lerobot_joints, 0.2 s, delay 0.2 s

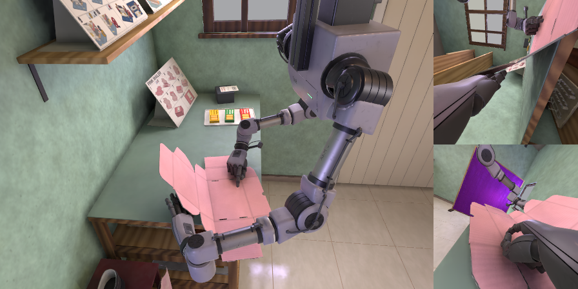R joints -29 8 112 67 -62 -72, 254 -122 784, 7 41 -91, 52 77 38, 0, tips 32 77 95, 27 111 121, 5 40 64, -11 38 58, -27 36 54. L joints 17 14 69 97 -74 -134, 555 149 871, 64 -55 -54, 26 82 -52, 29, tips 56 -104 74, 30 -142 97, 5 -154 102, -20 -145 98, -44 -122 86. Torso joints 532. Base. Camera 465 793 1653, -10 -81 -58, -99 15 -4
{"right_j1.pos": -28.8, "right_j2.pos": 7.8, "right_j3.pos": 111.8, "right_j4.pos": 66.9, "right_j5.pos": -62.3, "right_j6.pos": -71.6, "right_grip.pos": 0, "right_thumb_x.pos": 32.5, "right_thumb_y.pos": 77.1, "right_thumb_z.pos": 95.3, "right_index_x.pos": 26.6, "right_index_y.pos": 111.4, "right_index_z.pos": 120.8, "right_middle_x.pos": 5.0, "right_middle_y.pos": 40.0, "right_middle_z.pos": 63.5, "right_ring_x.pos": -11.2, "right_ring_y.pos": 37.6, "right_ring_z.pos": 58.3, "right_little_x.pos": -26.9, "right_little_y.pos": 36.4, "right_little_z.pos": 54.3, "left_j1.pos": 17.1, "left_j2.pos": 13.6, "left_j3.pos": 68.5, "left_j4.pos": 97.1, "left_j5.pos": -73.6, "left_j6.pos": -134.1, "left_grip.pos": 30, "left_thumb_x.pos": 56.0, "left_thumb_y.pos": -104.0, "left_thumb_z.pos": 74.2, "left_index_x.pos": 30.2, "left_index_y.pos": -142.4, "left_index_z.pos": 97.3, "left_middle_x.pos": 5.0, "left_middle_y.pos": -153.7, "left_middle_z.pos": 102.1, "left_ring_x.pos": -20.1, "left_ring_y.pos": -144.9, "left_ring_z.pos": 97.7, "left_little_x.pos": -44.2, "left_little_y.pos": -121.5, "left_little_z.pos": 85.6, "t1.pos": 532.1, "forward.pos": 0.0, "left.pos": 0.0, "turn_left.pos": 0.0}

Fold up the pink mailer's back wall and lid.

{"right_j1.pos": -28.5, "right_j2.pos": 6.6, "right_j3.pos": 110.6, "right_j4.pos": 63.1, "right_j5.pos": -62.6, "right_j6.pos": -71.2, "right_grip.pos": 0, "right_thumb_x.pos": 31.5, "right_thumb_y.pos": 72.1, "right_thumb_z.pos": 100.3, "right_index_x.pos": 23.6, "right_index_y.pos": 83.0, "right_index_z.pos": 126.3, "right_middle_x.pos": 5.0, "right_middle_y.pos": 39.9, "right_middle_z.pos": 64.2, "right_ring_x.pos": -11.1, "right_ring_y.pos": 37.7, "right_ring_z.pos": 58.2, "right_little_x.pos": -26.6, "right_little_y.pos": 36.5, "right_little_z.pos": 54.2, "left_j1.pos": 12.3, "left_j2.pos": 15.9, "left_j3.pos": 81.7, "left_j4.pos": 98.8, "left_j5.pos": -79.1, "left_j6.pos": -141.1, "left_grip.pos": 30, "left_thumb_x.pos": 56.0, "left_thumb_y.pos": -104.1, "left_thumb_z.pos": 74.2, "left_index_x.pos": 30.2, "left_index_y.pos": -143.4, "left_index_z.pos": 97.4, "left_middle_x.pos": 5.0, "left_middle_y.pos": -153.6, "left_middle_z.pos": 102.1, "left_ring_x.pos": -19.7, "left_ring_y.pos": -144.3, "left_ring_z.pos": 97.8, "left_little_x.pos": -43.8, "left_little_y.pos": -121.1, "left_little_z.pos": 85.9, "t1.pos": 531.0, "forward.pos": 0.0, "left.pos": 0.1, "turn_left.pos": 0.0}
